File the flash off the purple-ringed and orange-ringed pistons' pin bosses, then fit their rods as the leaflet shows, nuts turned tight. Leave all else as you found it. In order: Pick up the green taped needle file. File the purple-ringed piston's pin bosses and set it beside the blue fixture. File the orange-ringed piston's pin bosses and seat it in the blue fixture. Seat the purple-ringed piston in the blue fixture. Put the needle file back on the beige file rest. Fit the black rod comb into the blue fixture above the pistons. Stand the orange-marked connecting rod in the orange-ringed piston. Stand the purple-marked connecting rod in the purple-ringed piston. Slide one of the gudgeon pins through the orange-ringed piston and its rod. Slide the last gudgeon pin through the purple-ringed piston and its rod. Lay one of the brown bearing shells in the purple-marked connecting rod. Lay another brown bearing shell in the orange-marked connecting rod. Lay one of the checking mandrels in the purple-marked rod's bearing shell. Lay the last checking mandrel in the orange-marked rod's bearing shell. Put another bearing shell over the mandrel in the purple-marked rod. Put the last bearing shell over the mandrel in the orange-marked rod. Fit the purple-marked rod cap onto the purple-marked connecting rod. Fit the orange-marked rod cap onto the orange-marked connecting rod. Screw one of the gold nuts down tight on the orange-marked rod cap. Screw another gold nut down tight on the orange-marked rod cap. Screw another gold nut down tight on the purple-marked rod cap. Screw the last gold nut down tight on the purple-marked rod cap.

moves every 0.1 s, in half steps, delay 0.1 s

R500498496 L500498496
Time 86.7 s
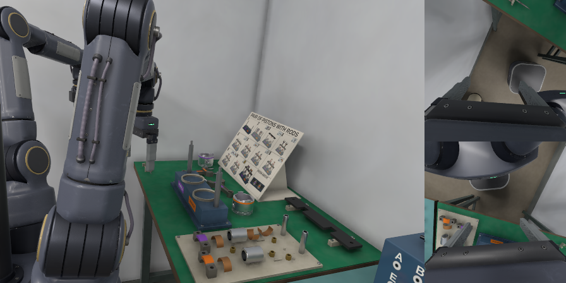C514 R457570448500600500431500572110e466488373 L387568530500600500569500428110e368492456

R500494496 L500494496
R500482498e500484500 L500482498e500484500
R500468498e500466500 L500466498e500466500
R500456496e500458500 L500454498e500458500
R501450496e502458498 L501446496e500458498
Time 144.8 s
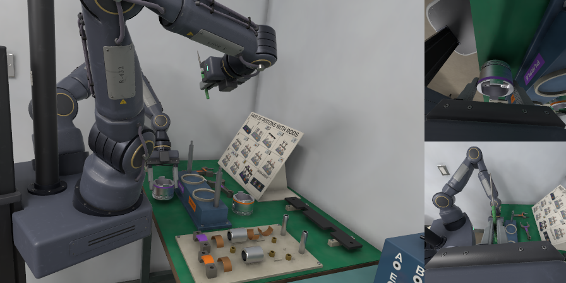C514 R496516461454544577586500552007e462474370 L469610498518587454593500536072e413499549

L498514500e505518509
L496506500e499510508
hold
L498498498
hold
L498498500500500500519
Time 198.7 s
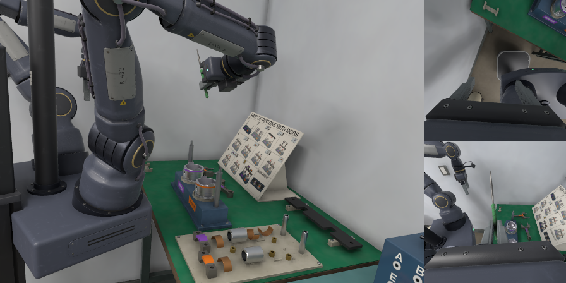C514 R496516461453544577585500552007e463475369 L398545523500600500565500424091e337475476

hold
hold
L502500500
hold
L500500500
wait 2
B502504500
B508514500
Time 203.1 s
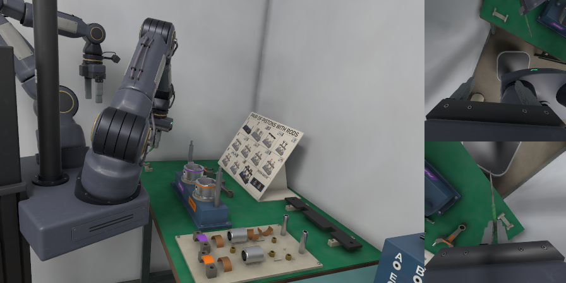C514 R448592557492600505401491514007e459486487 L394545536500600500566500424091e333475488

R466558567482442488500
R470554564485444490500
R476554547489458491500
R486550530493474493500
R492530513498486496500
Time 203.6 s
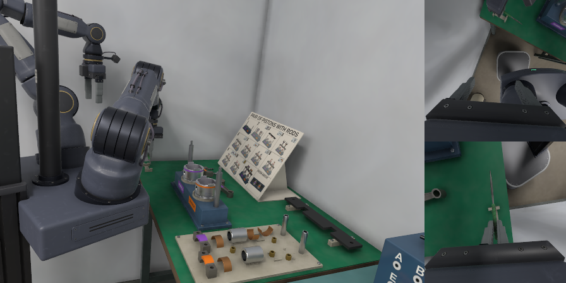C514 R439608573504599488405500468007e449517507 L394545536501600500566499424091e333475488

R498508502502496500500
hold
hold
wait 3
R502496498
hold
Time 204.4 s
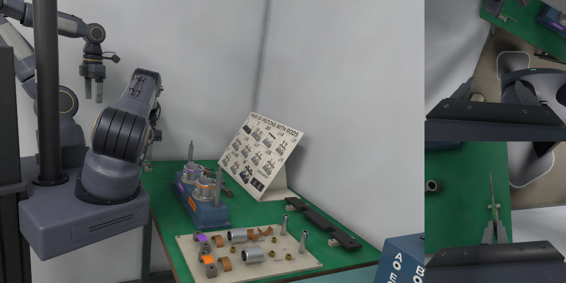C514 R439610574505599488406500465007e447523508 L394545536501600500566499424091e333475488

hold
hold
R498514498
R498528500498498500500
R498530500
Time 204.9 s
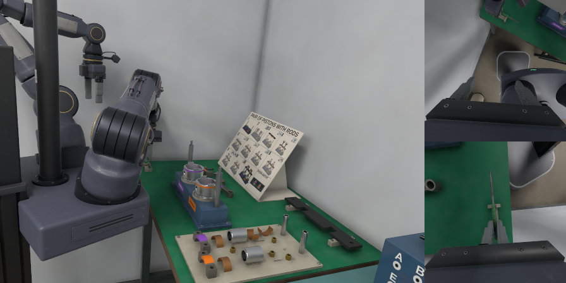C514 R439612574505599488406500465007e447524509 L394545536501600500566499424091e333475488

R500522498
R500514498
R500510498
R500504498
hold
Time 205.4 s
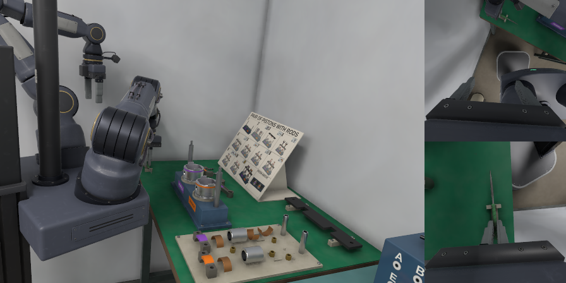C514 R439618574505599487407500464007e447529510 L394545536501600500566499424091e333475488

hold
R500498496500500500515
hold
R500498498
hold
hold
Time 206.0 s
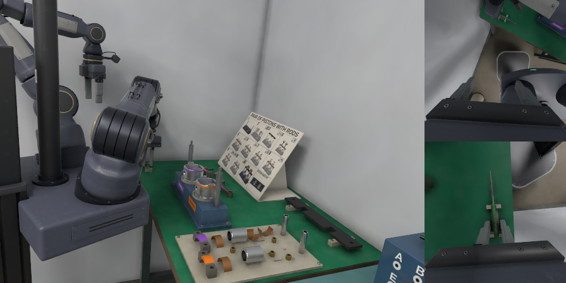C514 R439618574505599487407500464022e447529510 L394545536501600500566499424091e333475488

hold
R501482496
R501450496
R515426488502500500540
R539424473502500500540
R564428462502500502540
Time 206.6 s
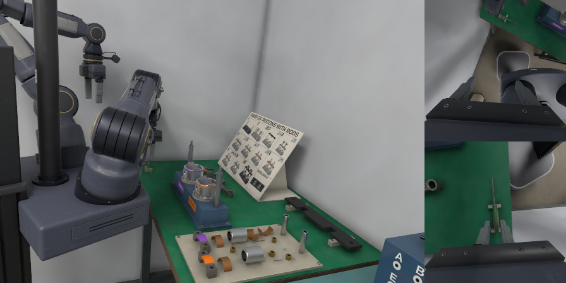C514 R440609573505599488407500464022e448522508 L394545536501600500566499424091e333475488

R577436454502500502540
R582438449500500500535
R582438449500500500500
R580440450
R578442450502500500500
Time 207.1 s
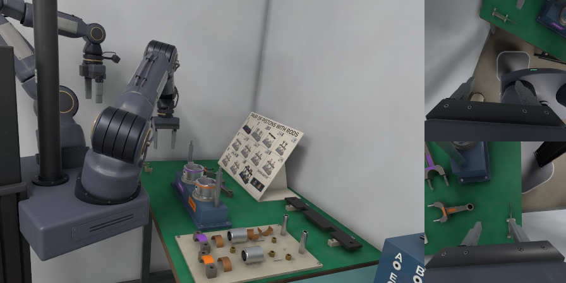C514 R460591562504599490407500464063e461499497 L394545536501600500566499424091e333475488

R581440452
R583440451
R580442450500500502500
R580440450502500502500e531462446
R582442447
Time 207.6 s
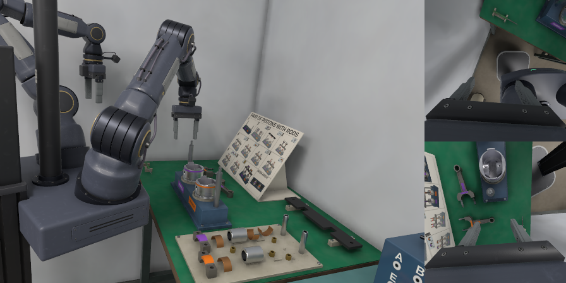C514 R482575549503600491407500464068e473486483 L394545536501600500566499424091e333475488

R582452447502500500500
R590462446
R593472442
R591482442502500502500
R593492442
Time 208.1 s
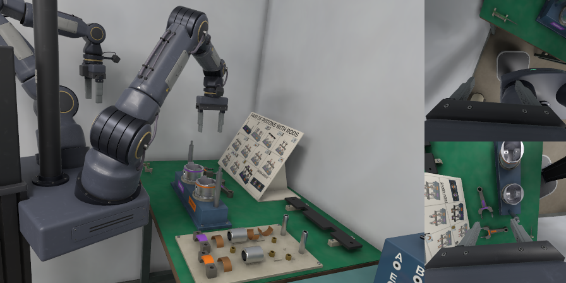C514 R506564535503600493407500464068e482479469 L394545536501600500566499424091e333475488

R591498442
R591500442502500500500
R593506442
R595514442
R592526444502500500500
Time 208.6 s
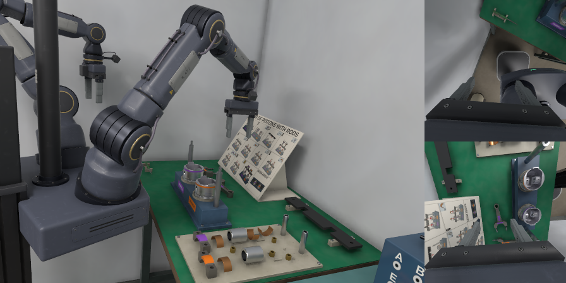C514 R532563520502600495407500464068e493479459 L394545536501600500566499424091e333475488

R586538447
R582548449502502500500
R581554452502502500500
R579554452504500500500
R580556450
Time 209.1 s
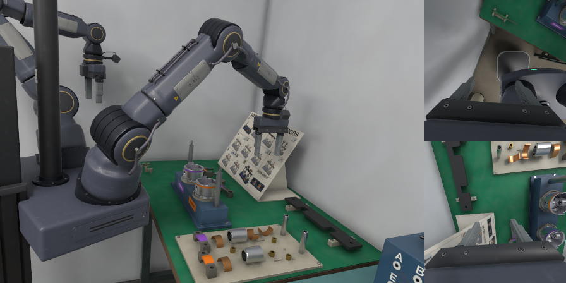C514 R556575506501600496407500464068e505487456 L395545536501600500566499424091e333475488

R579556452502500500500
R579556452502500500500
R579556452
R579556452502500500500
R579556452
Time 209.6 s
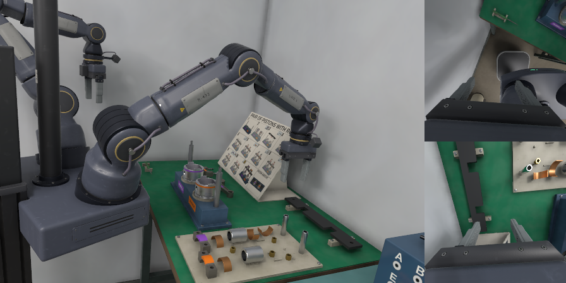C514 R578590493500600498407500464068e518501454 L395545536501600500566499424091e333475488

R577556452502500500500
R567556459
R549554470502500500500
R524540485
R509518493
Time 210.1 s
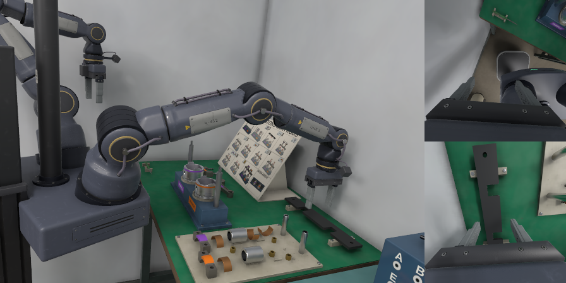C514 R597606482499600500407499464068e529524452 L395545535500600500566500424091e333475488

hold
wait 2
R498498500
hold
R496498500
hold
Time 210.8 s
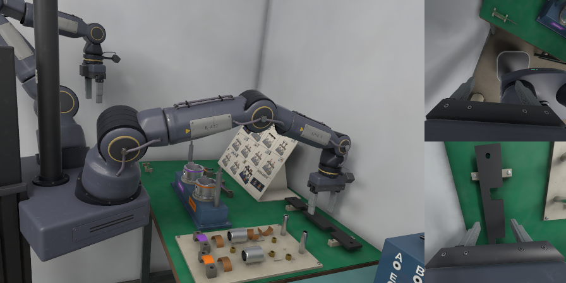C514 R599609481500600500407500464068e530527452 L395545535500600500566500424091e333475488

hold
R498498500
hold
R498500500
R498514502
R498528502500500498500
R498532502
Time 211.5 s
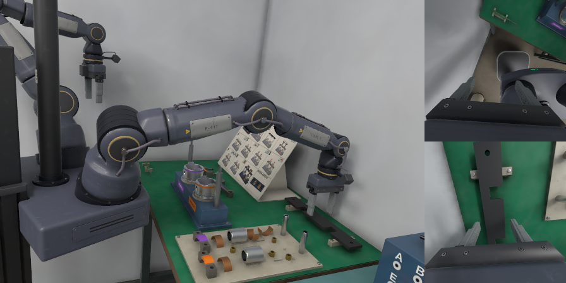C514 R599611482500600500407500464068e530528452 L395545535500600500566500424091e333475488

R498528500
R500522500
R498516500
hold
R498500498
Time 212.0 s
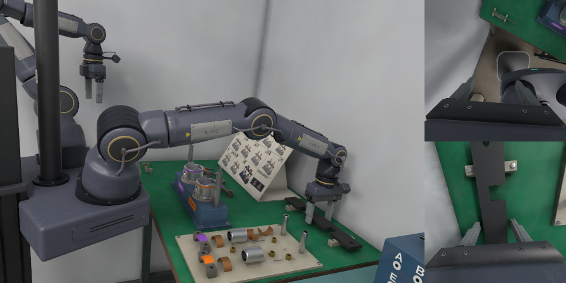C514 R599618482500600500407500464068e531532453 L395545535500600500566500424091e333475488

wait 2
R498498500500500500460
R498498500500500500460
R498498498500500500460
R498498498
R498498498502500500460
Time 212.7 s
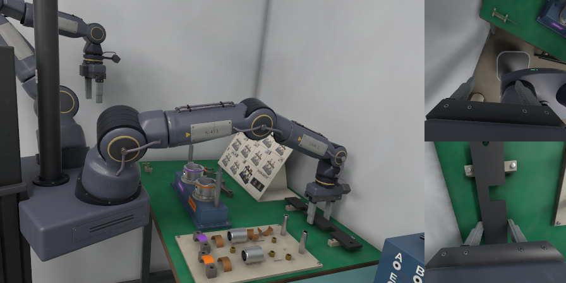C514 R599618482500600500407500464049e531533453 L395545535500600500566500424091e333475488

R498498500500500500490
R498494500500500500490
R498468500500500500490
R498434498
R496410500
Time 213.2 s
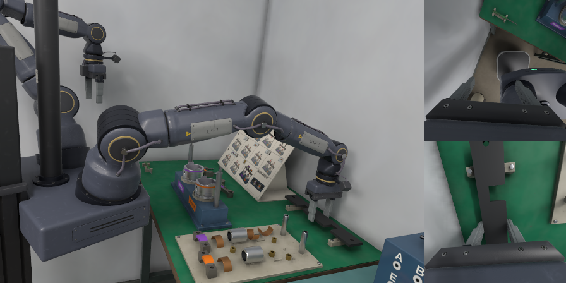C514 R599614482500600500407500464049e531531453 L395545535500600500566500424091e333475488

R494400501
R494394501
R494392501
R492394499
R492396499
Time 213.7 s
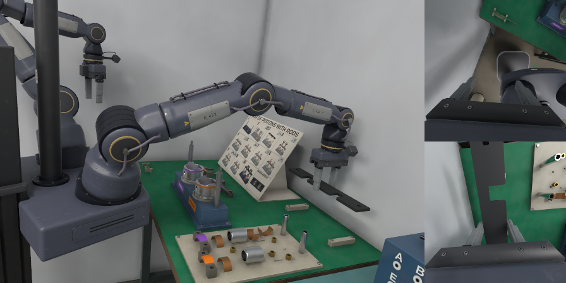C514 R598587483500600500407500464049e527516451 L395545535500600500566500424091e333475488

R492392501
R488398501
R472402505
R453410510
R428438517
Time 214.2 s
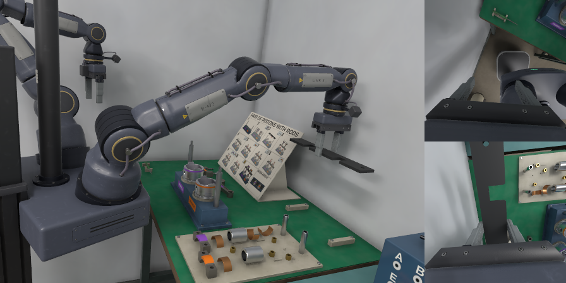C514 R593559484500600500407500464049e523507451 L395545536500600500566500424091e333475488

R408464522
R398484523e431410476
R396492523e435426480
R396498523e441442477
R398498523e445452477
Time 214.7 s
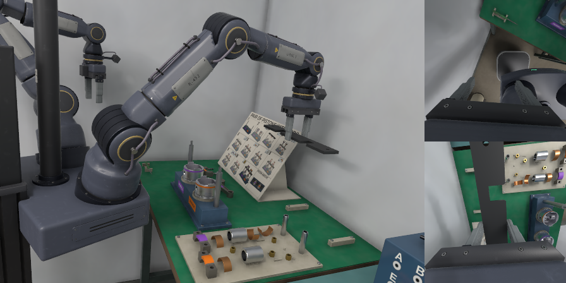C514 R568553490501600500407501464049e506483445 L395545536500600500566500424091e333475488

R398496523
R398496523
R398498523
R398498523
R398498523
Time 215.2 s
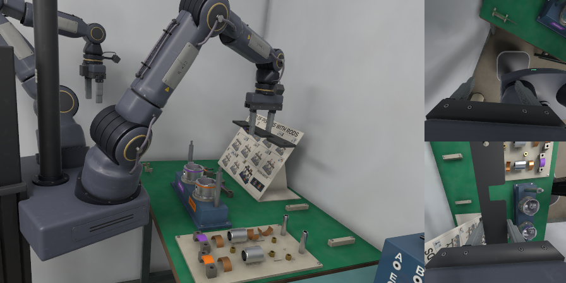C514 R540553496501600500407500464049e493472439 L395545536500600500566500424091e333475488

R400500523
R402512520
R408528520
R431556515
R455576510
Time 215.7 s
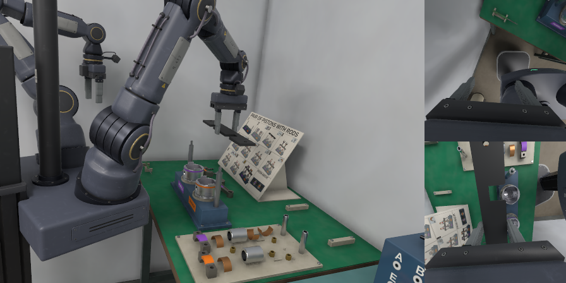C514 R514558502501600500407500464049e485468436 L394545536500600500566499424091e333475488

R467574508
R473554509502500500500
R482530504
hold
hold
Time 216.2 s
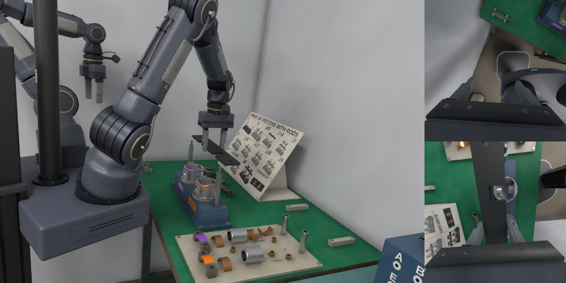C514 R507573504500600500407501464049e486470443 L394545536500600500566499424091e333475488

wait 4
R500498498
hold
hold
R481498490
R464500482
R462504483
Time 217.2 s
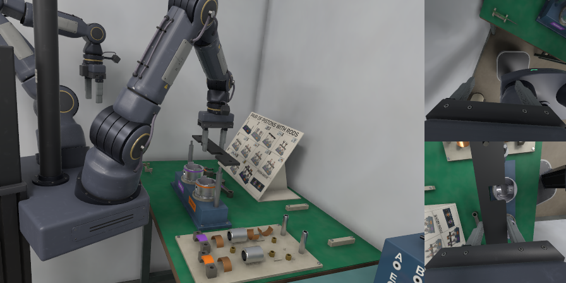C514 R506573504500600500407500464049e486469442 L395545536500600500566499424091e333475488

R472506487
R485504492498500500500
hold
hold
hold
